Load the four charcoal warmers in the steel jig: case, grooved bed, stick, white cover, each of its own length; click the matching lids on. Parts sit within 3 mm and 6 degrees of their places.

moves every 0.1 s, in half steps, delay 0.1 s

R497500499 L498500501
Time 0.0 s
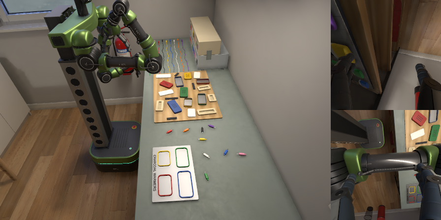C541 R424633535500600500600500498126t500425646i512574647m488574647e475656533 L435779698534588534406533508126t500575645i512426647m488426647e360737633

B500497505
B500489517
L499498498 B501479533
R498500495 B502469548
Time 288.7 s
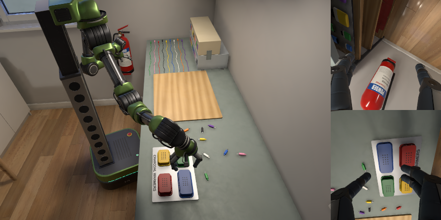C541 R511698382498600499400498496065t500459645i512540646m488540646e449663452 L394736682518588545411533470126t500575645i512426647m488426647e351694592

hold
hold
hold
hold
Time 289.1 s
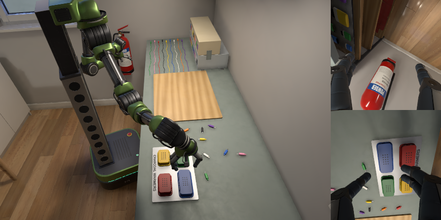C541 R511698382498600499400498496065t500459645i512540646m488540646e449663452 L394736682518588545411533470126t500575645i512426647m488426647e351694592

hold
hold
hold
hold
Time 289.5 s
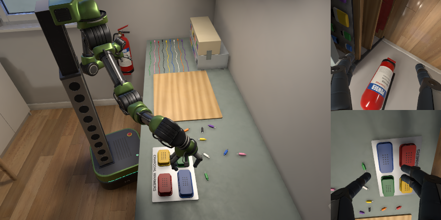C541 R511698382498600499400498496065t500459645i512540646m488540646e449663452 L394736682518588545411533470126t500575645i512426647m488426647e351694592

done
